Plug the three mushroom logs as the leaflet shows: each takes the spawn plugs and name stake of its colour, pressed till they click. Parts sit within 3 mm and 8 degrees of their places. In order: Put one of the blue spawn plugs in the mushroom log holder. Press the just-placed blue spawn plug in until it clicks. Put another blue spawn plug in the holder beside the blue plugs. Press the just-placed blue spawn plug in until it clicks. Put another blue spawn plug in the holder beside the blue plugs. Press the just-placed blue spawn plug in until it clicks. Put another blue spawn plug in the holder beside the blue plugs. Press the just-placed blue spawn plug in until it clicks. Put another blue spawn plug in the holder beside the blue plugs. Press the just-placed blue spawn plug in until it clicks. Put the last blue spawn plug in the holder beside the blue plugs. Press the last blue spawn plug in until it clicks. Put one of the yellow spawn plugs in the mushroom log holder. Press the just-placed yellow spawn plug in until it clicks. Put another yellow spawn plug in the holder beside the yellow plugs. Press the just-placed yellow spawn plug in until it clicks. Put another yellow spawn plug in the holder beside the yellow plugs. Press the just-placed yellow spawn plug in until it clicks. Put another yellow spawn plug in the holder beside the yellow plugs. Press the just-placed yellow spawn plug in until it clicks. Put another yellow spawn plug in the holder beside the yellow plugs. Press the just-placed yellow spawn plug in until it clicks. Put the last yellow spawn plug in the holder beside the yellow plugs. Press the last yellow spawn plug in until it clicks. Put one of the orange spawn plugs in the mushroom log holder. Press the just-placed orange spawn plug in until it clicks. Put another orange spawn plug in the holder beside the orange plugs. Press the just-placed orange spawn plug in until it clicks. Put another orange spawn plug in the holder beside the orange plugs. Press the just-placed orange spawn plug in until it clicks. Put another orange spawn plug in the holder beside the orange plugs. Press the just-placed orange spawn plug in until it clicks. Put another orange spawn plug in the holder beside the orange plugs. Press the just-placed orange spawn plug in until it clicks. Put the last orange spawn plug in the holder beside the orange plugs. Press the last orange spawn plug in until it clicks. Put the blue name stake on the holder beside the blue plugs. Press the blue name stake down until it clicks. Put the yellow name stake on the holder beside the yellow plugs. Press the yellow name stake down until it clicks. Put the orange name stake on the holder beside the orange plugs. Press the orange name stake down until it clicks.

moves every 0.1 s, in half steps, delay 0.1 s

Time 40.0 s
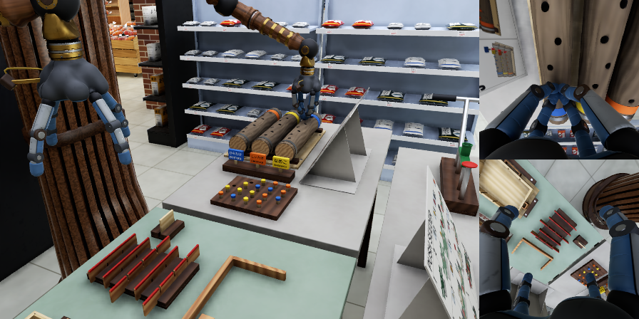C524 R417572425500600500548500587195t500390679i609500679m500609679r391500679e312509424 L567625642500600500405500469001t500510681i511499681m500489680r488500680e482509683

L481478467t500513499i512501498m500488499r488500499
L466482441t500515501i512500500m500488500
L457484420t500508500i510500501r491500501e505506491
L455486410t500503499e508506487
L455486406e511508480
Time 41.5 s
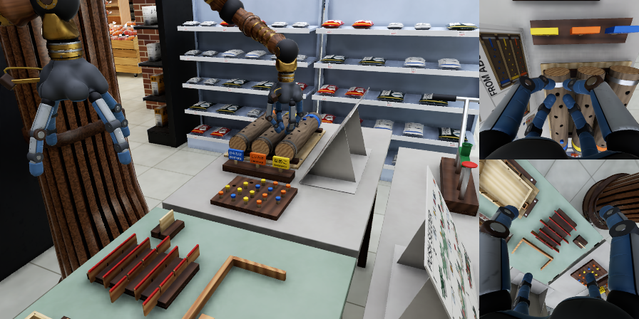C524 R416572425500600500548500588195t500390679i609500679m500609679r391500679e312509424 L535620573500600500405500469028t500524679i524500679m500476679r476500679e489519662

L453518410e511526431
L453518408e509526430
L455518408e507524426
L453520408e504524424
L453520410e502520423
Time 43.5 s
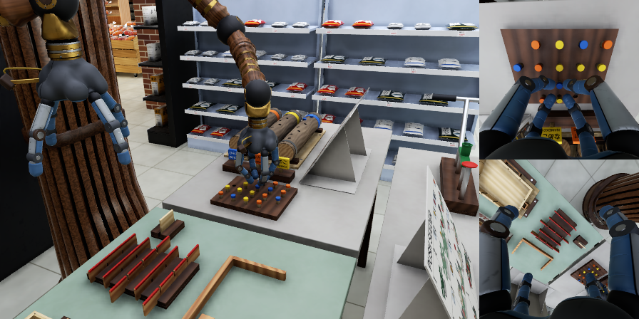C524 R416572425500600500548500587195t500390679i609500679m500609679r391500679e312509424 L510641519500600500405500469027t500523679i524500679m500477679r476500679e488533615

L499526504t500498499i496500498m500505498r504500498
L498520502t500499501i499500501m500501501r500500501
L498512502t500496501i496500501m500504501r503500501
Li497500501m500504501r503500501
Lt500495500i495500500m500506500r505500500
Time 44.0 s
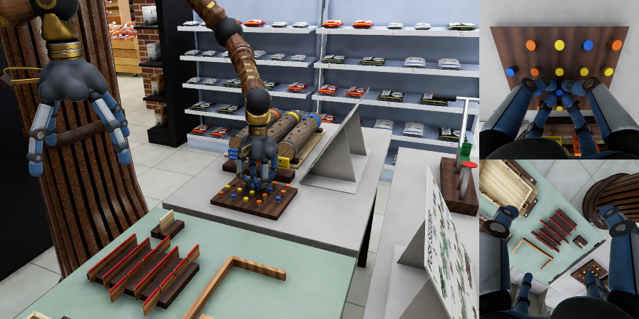C524 R416572425500600500548500587195t500390679i609500679m500609679r391500679e312509424 L510646519500600500405500469019t500520679i520500679m500481679r480500679e486535612

Lt500494500i494500500m500506500r506500500
Lt500494500i495500500m500506500r505500500
L498496502t500500499i494500500m500501499r501500500
L498486502t500496497i495500497m500507496r505500497e508492499
L498474502t500493495i491500494m500511493r510500494e513488504
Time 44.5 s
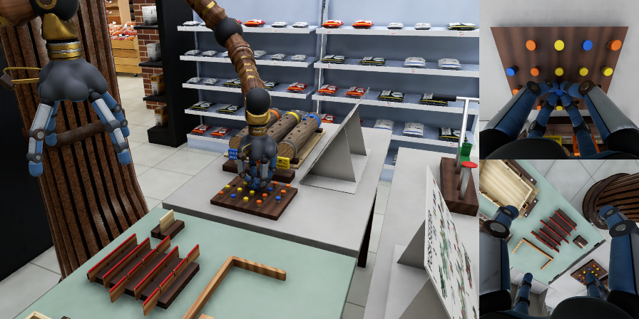C524 R416572425500600500548500587195t500390679i609500679m500609679r391500679e312509424 L510646519500600500405500469012t500517680i515500681m499484681r483500680e486535613

L501466504t500490495i488500492m501515492r514500492
L503466508
L512468522
L521470541m500514492
L532464564e513484559
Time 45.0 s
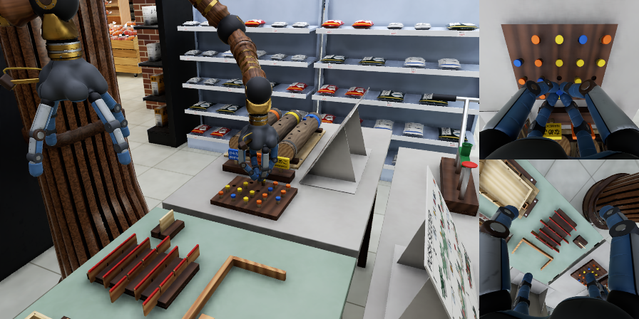C524 R416572425500600500548500588195t500390679i609500679m500609679r391500679e312509424 L511637522501600500405500469010t500515679i514500679m500486680r484500679e489533617

L539460583e515478572
L547458590e512476577
L547460592e510476575
L547460592e507474572
L547462592e505472570
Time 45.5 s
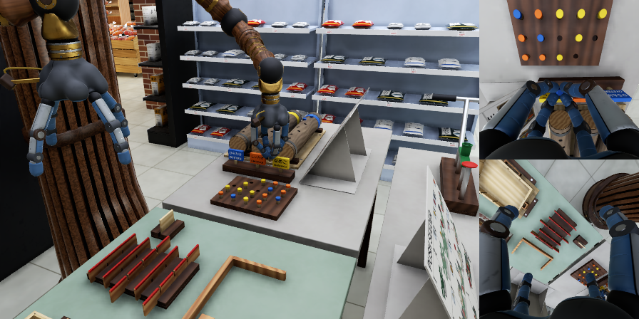C524 R416572425500600500548500587195t500390679i609500679m500609679r391500679e312509424 L523627544501600499405500469010t500515679i514500679m500486679r484500679e491528638

L549464593e502470566
L547466594e500470565
L548470596e498470561
L547474594e497472557
L549476595e494472554
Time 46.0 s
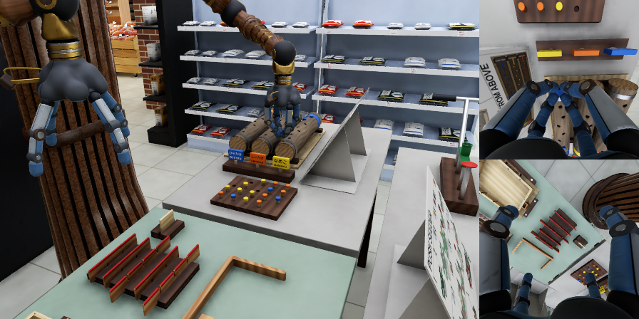C524 R416572425500600500548500587195t500390679i609500679m500609679r391500679e312509424 L535618570501600500405500470010t500515679i514500679m500486679r484500679e490520658

L549480595e494472550
L550484597e493474546
L550488597e492476542
L549490595e491478536
L550494597e493478532
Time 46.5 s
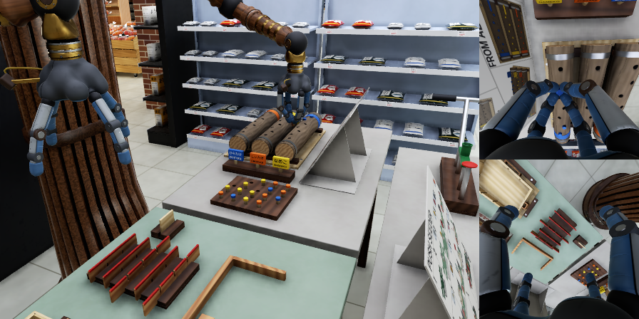C524 R416572425500600500548500588195t500390679i609500679m500609679r391500679e312509424 L550613599500600500405500469010t500515679i514500679m500486679r484500679e486511675

L548500598e494482527
L548504596e495486521
L547510592e496490513
L541516583e499494504
L532526564e501502496
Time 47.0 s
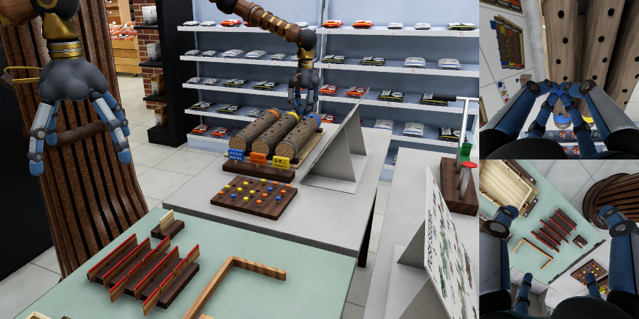C524 R416572425500600500548500587195t500390679i609500679m500609679r391500679e312509424 L562615622500600500405499469010t500515679i514500679m500486679r484500679e484508681

L521530545e504508489
L510528523
L501518508
L496508501
hold
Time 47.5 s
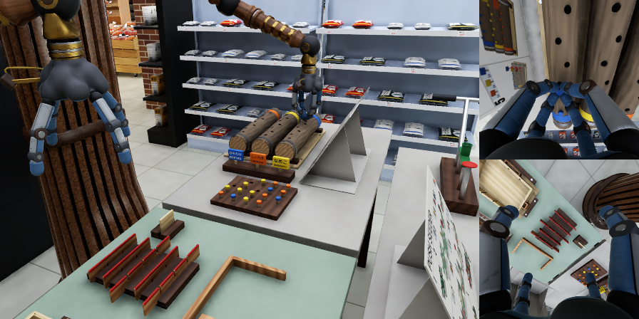C524 R417572425500600500548500587195t500390679i609500679m500609679r391500679e312509424 L566622630500600500405500469010t500515679i514500679m500486679r484500679e484510680

L498498500
hold
Lm499513493r513501493
hold
hold
L496498499
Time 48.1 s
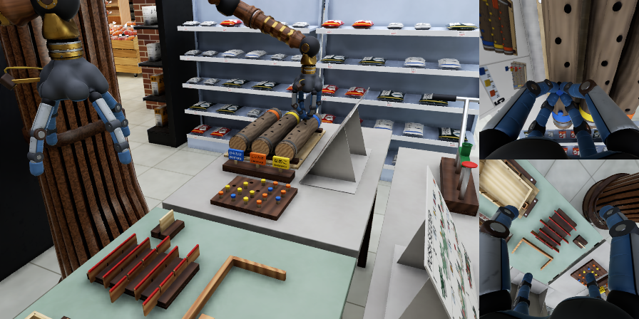C524 R417572425500600500548500588195t500390679i609500679m500609679r391500679e312509424 L567622630500600500405500469010t500515679i514500679m499486679r484500679e484510679

hold
hold
hold
L500506500
L500516500
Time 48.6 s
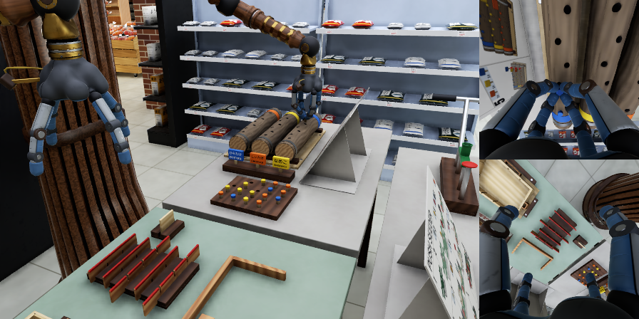C524 R416572425500600500548500587195t500390679i609500679m500609679r391500679e312509424 L566623630500600500405500469010t500515679i514500679m499486679r484500679e484510679

L498518500
L498516498
L498512500
L496512501
hold
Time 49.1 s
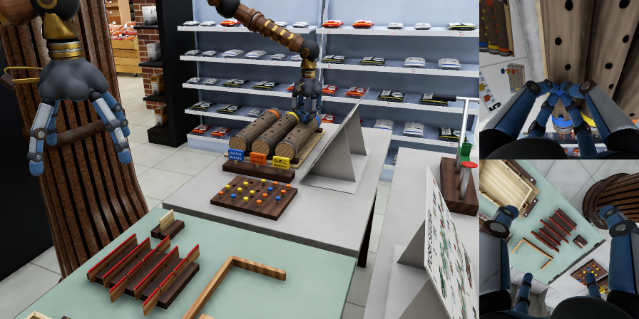C524 R416572425500600500548500588195t500390679i609500679m500609679r391500679e312509424 L566627630500600500405500469010t500515679i514500679m499486679r484500679e484512677

hold
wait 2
L498498500t500494497i491500495m500510495r510500495
L498496500t500498499i497500498m500504498r503500498
L498492500t500501500i501500500m500499500r499500500
L498488500t500501500i501500500m500499500r499500500
